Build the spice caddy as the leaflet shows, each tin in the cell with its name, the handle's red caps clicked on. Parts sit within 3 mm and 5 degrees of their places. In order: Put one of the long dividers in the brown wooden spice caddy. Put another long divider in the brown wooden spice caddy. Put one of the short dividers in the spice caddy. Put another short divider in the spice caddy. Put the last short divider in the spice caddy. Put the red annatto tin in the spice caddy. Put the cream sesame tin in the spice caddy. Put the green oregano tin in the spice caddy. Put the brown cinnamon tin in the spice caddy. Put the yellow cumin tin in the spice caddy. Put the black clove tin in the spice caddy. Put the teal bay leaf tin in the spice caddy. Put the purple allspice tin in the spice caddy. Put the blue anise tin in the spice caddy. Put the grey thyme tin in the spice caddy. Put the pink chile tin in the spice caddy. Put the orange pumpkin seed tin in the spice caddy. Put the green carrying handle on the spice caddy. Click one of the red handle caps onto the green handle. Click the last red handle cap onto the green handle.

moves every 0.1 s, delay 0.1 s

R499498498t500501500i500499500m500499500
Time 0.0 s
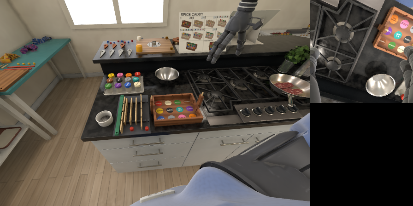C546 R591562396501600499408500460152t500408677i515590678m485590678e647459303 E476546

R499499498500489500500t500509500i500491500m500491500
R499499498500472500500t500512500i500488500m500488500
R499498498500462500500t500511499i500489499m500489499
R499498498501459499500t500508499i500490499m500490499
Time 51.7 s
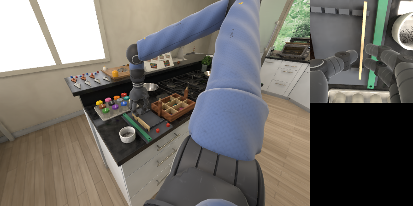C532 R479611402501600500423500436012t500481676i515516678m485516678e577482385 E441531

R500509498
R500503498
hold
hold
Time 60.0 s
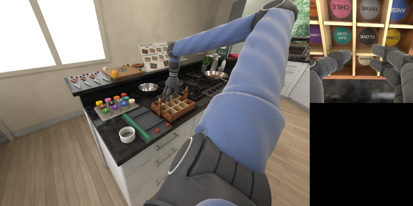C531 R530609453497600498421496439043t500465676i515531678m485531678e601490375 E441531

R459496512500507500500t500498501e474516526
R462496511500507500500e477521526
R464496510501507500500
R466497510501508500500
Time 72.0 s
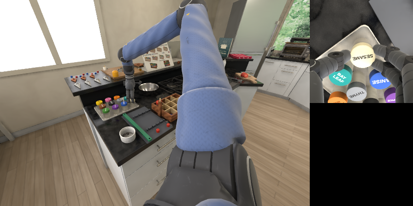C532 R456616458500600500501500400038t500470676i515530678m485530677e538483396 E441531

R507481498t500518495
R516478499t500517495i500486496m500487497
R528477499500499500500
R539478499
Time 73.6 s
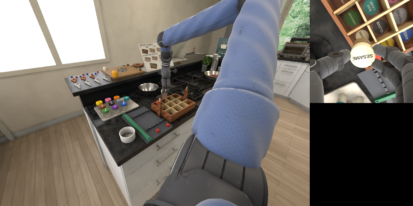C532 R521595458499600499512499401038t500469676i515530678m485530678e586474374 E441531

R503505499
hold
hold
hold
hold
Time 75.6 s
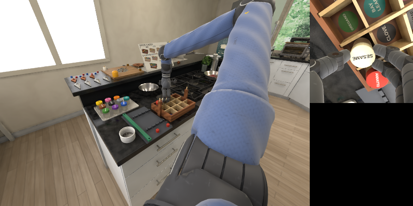C532 R522614458500600500512500401040t500468676i515531679m485531678e588484380 E441531

R500491498t500496500i500504500m500504500
R499483498t500492500i500507500m500507500
R493475496
R484471493
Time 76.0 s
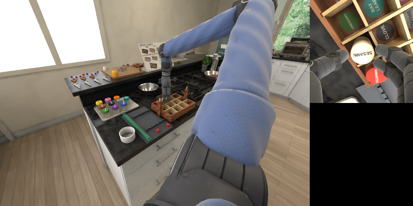C532 R520608457500600500512500401054t500461676i515538678m485538678e588481378 E441531

R469475489e482490503
R455484484500501500500
R446492481
R442497480
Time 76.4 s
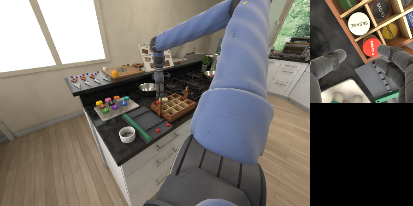C532 R503601452501600501511500401057t500459676i515539678m485539678e579477380 E441531

R441500479499501501500
R441501479
R441501479500501501500
R440501479500501501500
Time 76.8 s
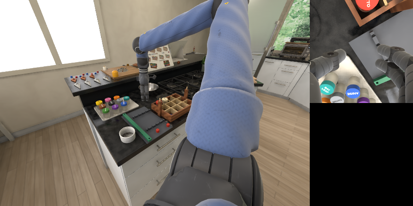C532 R480602445501600500510500400057t500459676i515539678m485539678e568477385 E441531

R440501478
R441501479500501502500
R441502479500502502500
R441502480
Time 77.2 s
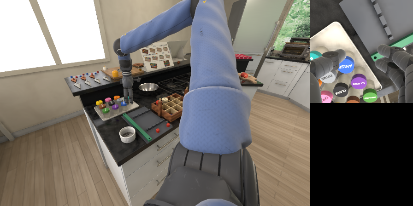C532 R451604435501600501508500400057t500459676i515539678m485539678e543474390 E441531

R441502480
R444502480
R450503482499501501500
R457504485e467515509
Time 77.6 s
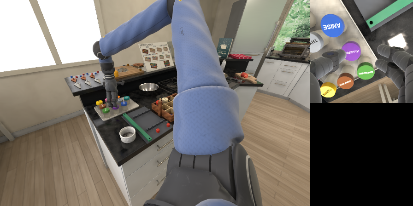C532 R429605428501600500507500400057t500459676i515539678m485539678e526473390 E441531

R467506489e478519511
R477508492
R486507494
R494505496
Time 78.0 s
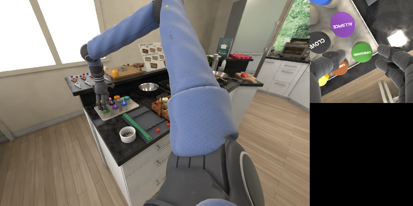C532 R416609424501600500506500400057t500459676i515539678m485539678e514477392 E441531

R498502498
hold
hold
hold
R501509499501500501500t500508500i500491499m500492500
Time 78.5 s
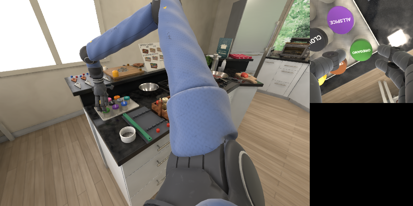C532 R415610424500600500506500400057t500459676i515539678m485539678e512478393 E441531

R502518500t500502500i500497499m500498500
R502514500t500511498i500491498m500491499
R501503499t500504500i500496500m500495500
Rt500504501
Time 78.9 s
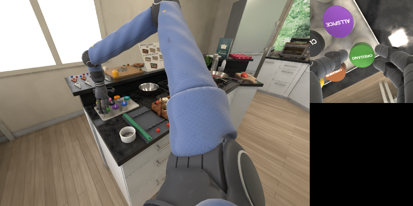C532 R415616424500600500506500400047t500465676i515534677m485534678e512481395 E441531

Rt500501500i500500501m500499500
R500498499t500512497i500492498m500492498
Rt500521492i500484495m500485495
Rt500522492i500482495m500483495
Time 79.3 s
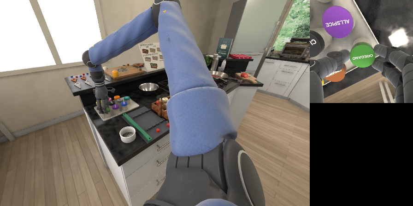C532 R415616424499600500506500400039t500469676i515531678m485530678e512481395 E441531

R501497499t500521493i500482495m500482495
R501490498t500520494m500483496
R501481498t500519494i500483496m500484496
R502472499t500519494i500484496m500485496
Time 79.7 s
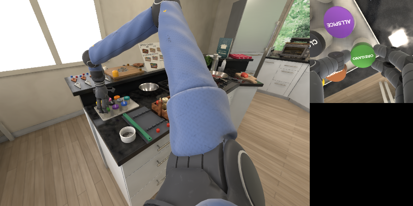C532 R415615424499600500506500400037t500470675i515530677m485530677e513480394 E441531

R506465500t500518494i500485496m500486496
R514458504t500517495i500486496m500487497
R524455508t500516495i500487496m500488497
R538462513
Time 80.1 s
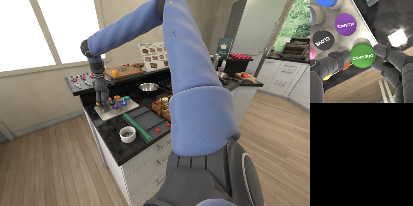C532 R418601425499600501506501400038t500470676i515530678m485530678e518474390 E441531

R549472516t500515496i500487497e540497498
R555485519
R558495521
R558500521t500514496i500488497m500489497
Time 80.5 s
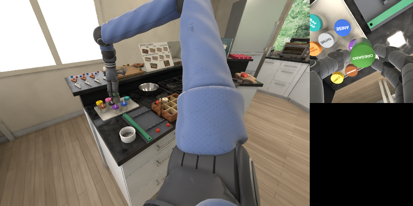C532 R441589434498600500506500400038t500470676i515530678m485530678e542472388 E441531

R558501520
R559501520i500489497m500490498
R559501520t500513496
R559501521
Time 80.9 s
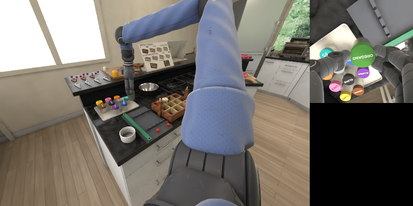C532 R463589442498600500506500400038t500469676i515530678m485530678e558475387 E441531

R559502521
R559502521e525499490
R559501521m500491497e520492486
R559499521t500512496i500490497e520496488
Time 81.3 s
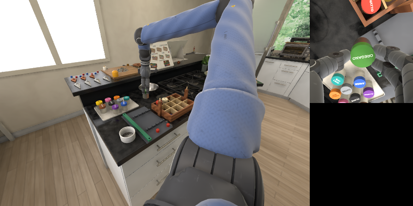C532 R491591452498600499506499400038t500469676i515530678m485530678e576477381 E441531

R559501520
R559502520
R556503520t500513496i500489497m500490498
R549504517t500514496i500488497
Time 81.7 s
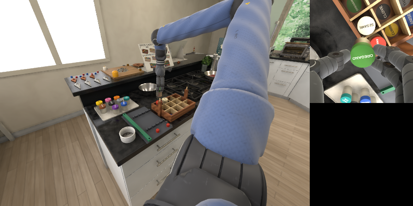C532 R516593461498600499506499400038t500469676i515530678m485530678e587479377 E441531

R541505513t500515496m500489498
R531506510501500498500m500489497
R522508507t500514496
R513507504
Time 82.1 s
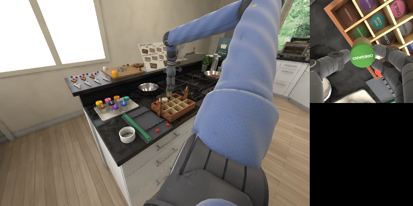C532 R531595467499600499506499400038t500470676i515530678m485530678e590480375 E441531

R506505501t500513496i500489497m500490497
hold
hold
hold
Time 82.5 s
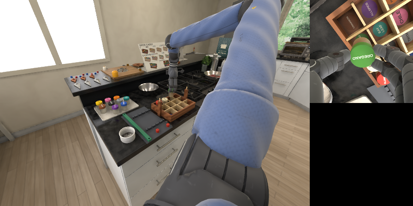C532 R535598468500600499506500400038t500469676i515530678m485530678e590481376 E441531

R501498498
R501500498
R499506498499500500500
R498513499
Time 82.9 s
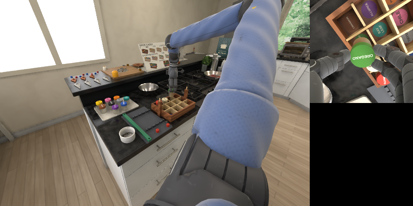C532 R535599468500600499506499400038t500469676i515530678m485530678e590481377 E441531

R499521499499500501500
R500526498
R501525498
R500519498
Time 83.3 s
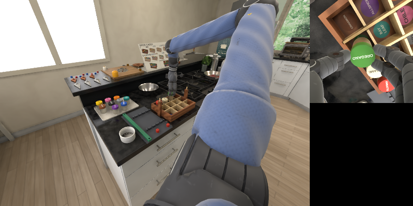C532 R534608468499600498506498400038t500469676i515530678m485530678e591486379 E441531

R500511498
R500506498
hold
hold
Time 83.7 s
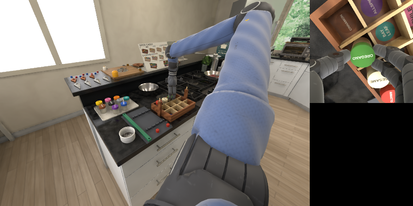C532 R534615468499600498506498400038t500469676i515530678m485530678e592490381 E441531

R500500499
hold
Rt500510498i500491498m500493499
Rt500503499i500497499m500497499
R500499498t500499500i500501500m500501500
Rt500498500i500502500m500502500
R501497499t500497500i500503500m500503500
R501490499t500496500i500504500m500504500
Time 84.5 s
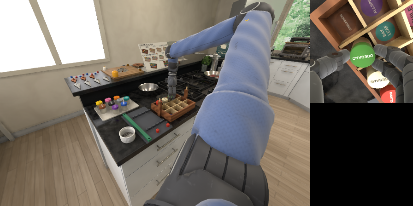C532 R534615468499600498506498400042t500468676i515532678m485531678e592490381 E441531

R499482498t500493500i500507500m500507500
R493475496t500494500i500505500m500506500
R485472494
R470476491
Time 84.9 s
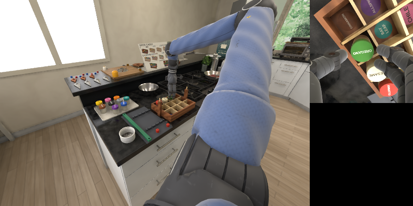C532 R532607467499600498506498400055t500461676i515539678m485538678e590485379 E441531

R456483488
R447491486
R442496485
R441499484
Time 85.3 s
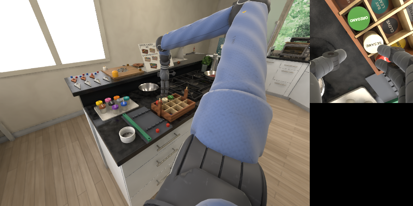C532 R516601464499600498506498400057t500460676i515539678m485539678e584484382 E441531

R441501484
R442501484
R442500484
R441500484
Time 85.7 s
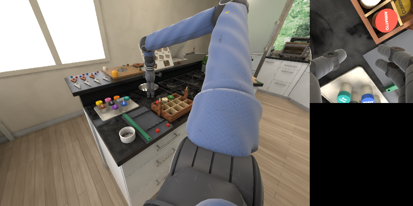C532 R487602457500600498506498400057t500460676i515539678m485539678e565483389 E441531

R441501484501500501500
R441501484
R441500484
R441500484
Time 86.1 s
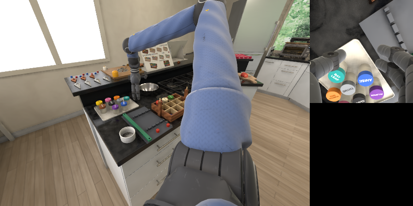C532 R461603451501600499506499400057t500460676i515539678m485539678e546480393 E441531

R441500484
R442500485
R442500485
R443501485
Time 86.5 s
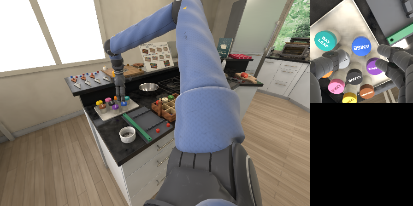C532 R435604445501600499506499400057t500460676i515539678m485539678e524478394 E441531

R445502486
R452503488e459510501
R460504489e469518506
R470506492e477518507
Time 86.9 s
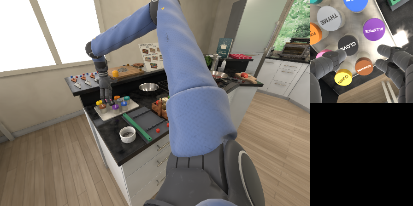C532 R413606440501600499506499400057t500460676i515539678m485539678e506481394 E441531

R479507494e481513505
R488506495
R495504497
hold
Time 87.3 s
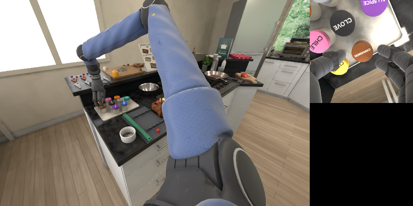C532 R405610438500600500506500400057t500460676i515539678m485539678e501484394 E441531

R500499499
hold
hold
R501509499501500500500t500503500i500496500m500496500
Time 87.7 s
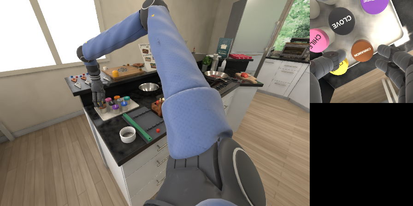C532 R404610438500600500506500400057t500460676i515539678m485539678e501484395 E441531

R501518498t500507500i500494500m500494500
R500514498t500506499i500495499m500495499
Rt500502500i500498500m500498500
R501498498t500504500i500496500m500496500
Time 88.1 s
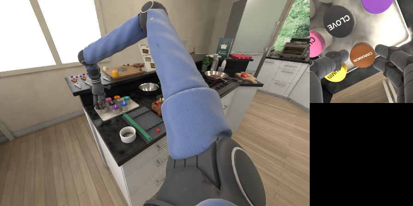C532 R404616438500600500506500400046t500466676i515534677m485534677e500487396 E441531

Rt500503501
Rt500503501i500496501m500496501
R500499499t500504499i500497499m500497499
Rt500514495i500490497m500490497
R500497499t500522492i500483495m500483495
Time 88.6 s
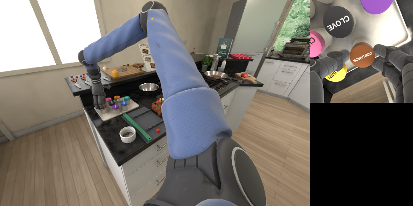C532 R404616438500600500506500400041t500468677i515531678m485531678e500487396 E441531

R500490499t500520493i500485496m500485496
R501482498i500484496m500484496
R503472498t500519494i500485496m500485496
R506464500t500518494
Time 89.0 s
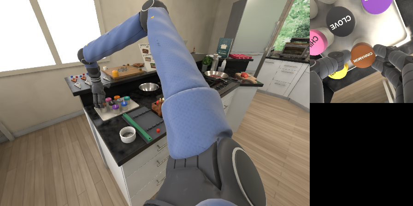C532 R405613438500600500506500400038t500470676i515530677m485530677e501485395 E441531

R513458503i500486496m500486496
R523456505t500517495e520492499
R536461509i500486497m500487497e534501506
R548472514e540502505
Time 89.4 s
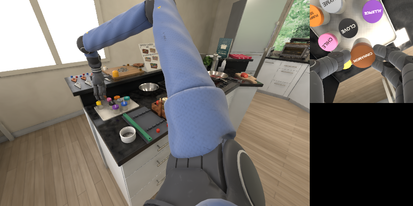C531 R412594440499600500506501400038t500470676i515530677m485530677e514478393 E441531

R555484515500500499500i500487497e539496500
R558492515t500516495e540497499
R558497515
R559501515t500515496i500488497m500488497
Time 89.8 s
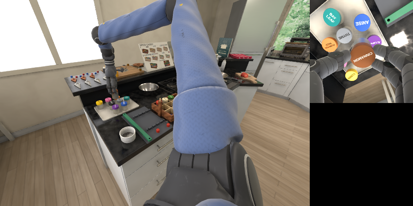C532 R432588446499600500506500400038t500470676i515530678m485530678e529477393 E441531

R559501516t500514496
R559501516e538505498
R559501516t500514496i500489497m500489497e533499493
R559500515e529494489
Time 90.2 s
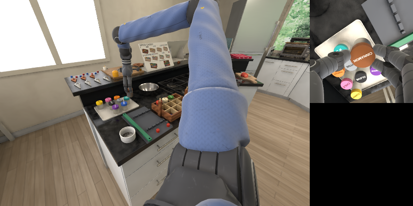C532 R461590454499600500506500400038t500470676i515530678m485530678e553479391 E441531

R559500515t500513496e529498491
R559500516
R559501516
R559501516
